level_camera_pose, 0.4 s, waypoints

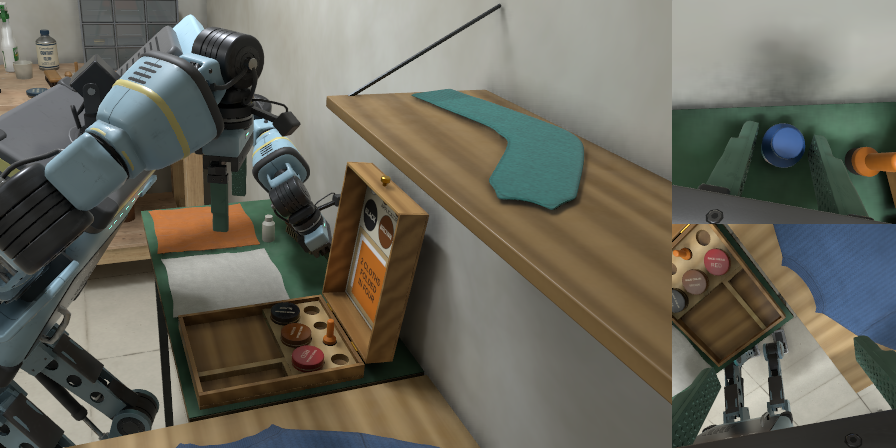R -127 400 856, 0 100 0, -7 0 -100, 110. L 55 754 1318, 58 81 5, 9 0 -100, 42. Base. Camera 799, 3 44 90, 100 -6 0
R468600464500600500493500400110 L514688580558581505509500400042 B500500500

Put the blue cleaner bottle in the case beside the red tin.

L514688580558581505509500400036
